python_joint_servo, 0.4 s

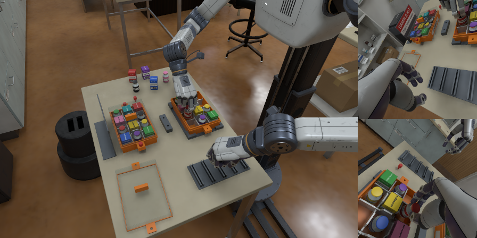R joints 26 30 -49 102 64 -65 -44, 429 -37 94, 3 4 -100, 3 100 4, 14, tips 16 30 125, 24 59 125, 6 59 126, -10 43 56, -22 42 51. L joints 38 70 -61 110 76 -40 -14, 472 276 153, 0 0 -100, -68 74 0, 23, tips 15 -28 124, 24 -66 126, 6 -66 125, -10 -41 66, -21 -39 59. Torso joints 880. Base. Camera 769 579 761, -30 -62 -72, -90 43 0
right.servo_j([0.453, 0.527, -0.862, 1.787, 1.118, -1.134, -0.768])
right.gripper.move(0.014)
right.move_thumb(0.016, 0.030, 0.125)
right.move_index(0.024, 0.059, 0.125)
right.move_middle(0.006, 0.059, 0.126)
right.move_ring(-0.010, 0.043, 0.056)
right.move_little(-0.022, 0.042, 0.051)
left.servo_j([0.657, 1.227, -1.060, 1.922, 1.331, -0.697, -0.244])
left.gripper.move(0.023)
left.move_thumb(0.015, -0.028, 0.124)
left.move_index(0.024, -0.066, 0.126)
left.move_middle(0.006, -0.066, 0.125)
left.move_ring(-0.010, -0.041, 0.066)
left.move_little(-0.021, -0.039, 0.059)
torso.move(0.880)
base.move(0.000, 0.000, 0.000)

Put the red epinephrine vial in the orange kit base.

right.servo_j([0.427, 0.513, -0.879, 1.727, 1.102, -1.080, -0.822])
right.gripper.move(0.000)
right.move_thumb(0.015, 0.045, 0.121)
right.move_index(0.023, 0.054, 0.124)
right.move_middle(0.006, 0.049, 0.122)
right.move_ring(-0.011, 0.042, 0.056)
right.move_little(-0.021, 0.042, 0.051)
left.move_middle(0.006, -0.065, 0.125)
left.move_ring(-0.010, -0.041, 0.065)
